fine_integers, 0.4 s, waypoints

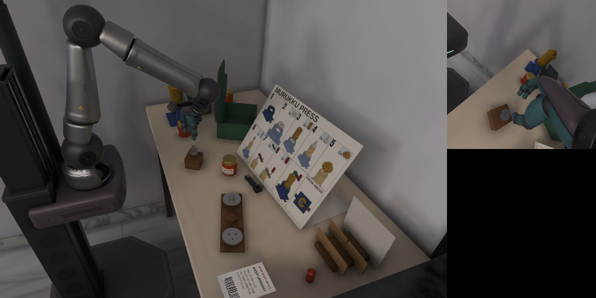R 404 72 134, 0 1 -100, -17 99 1, 40, tips 15 19 124, 24 75 126, 6 74 125, -10 40 67, -21 39 60. Base. Camera 213 -826 731, 27 76 -59, 94 -33 1
40392,7205,13366,-2714,31274,88,4041,1515,1910,12418,2371,7465,12554,612,7439,12510,-965,4016,6662,-2129,3872,6001,0,0,0

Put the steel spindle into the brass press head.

40624,5199,11539,-2711,31276,10,4021,1526,1895,12419,2416,7499,12595,609,7458,12516,-967,4008,6680,-2128,3918,5960,5,2,0
